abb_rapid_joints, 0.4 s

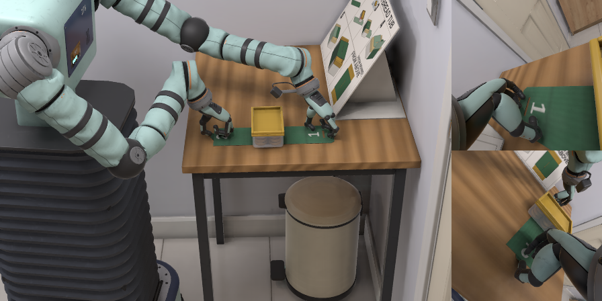R joints 42 1 -58 93 47 -118 103, 376 92 802, -18 -3 -98, 98 12 -18, 8, tips 14 24 92, 15 52 92, 5 37 62. L joints 54 18 -24 51 61 -61 1, 648 130 799, 1 -1 -100, -84 54 -1, 25, tips 13 -13 90, 13 -65 91, 5 -37 63. Torso joints 259. Base. Camera 689 -1441 1868, -15 80 -58, 99 15 -5
T_ROB_R: MoveAbsJ [41.6,1.2,-57.5,93.3,46.6,-117.8,102.9], vmax, fine, tool0;
T_ROB_R: g_MoveTo 7.8;
T_ROB_R: Set_thumb [14.4,24.1,91.7];
T_ROB_R: Set_index [14.8,52.1,91.8];
T_ROB_R: Set_middle [5.1,36.7,62.4];
T_ROB_L: MoveAbsJ [53.6,18.2,-24.4,50.5,60.6,-61.3,0.9], vmax, fine, tool0;
T_ROB_L: g_MoveTo 25.0;
T_ROB_L: Set_thumb [13.1,-13.3,90.4];
T_ROB_L: Set_index [13.2,-65.2,91.3];
T_ROB_L: Set_middle [5.1,-36.6,62.6];
Set_torso [259.3];
Set_base [0.0,0.0,0.0];

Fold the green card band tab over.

T_ROB_R: MoveAbsJ [43.0,0.8,-56.3,90.6,47.5,-116.1,101.1], vmax, fine, tool0;
T_ROB_R: g_MoveTo 4.3;
T_ROB_R: Set_thumb [14.9,28.4,90.2];
T_ROB_R: Set_index [14.0,54.2,92.8];
T_ROB_R: Set_middle [5.0,36.1,62.6];
T_ROB_L: MoveAbsJ [54.0,17.5,-24.7,48.0,60.5,-60.2,-0.3], vmax, fine, tool0;
T_ROB_L: g_MoveTo 27.9;
T_ROB_L: Set_thumb [16.0,-12.3,91.5];
T_ROB_L: Set_index [12.3,-68.9,94.2];
T_ROB_L: Set_middle [5.8,-36.6,62.2];
Set_base [0.1,0.1,0.0];
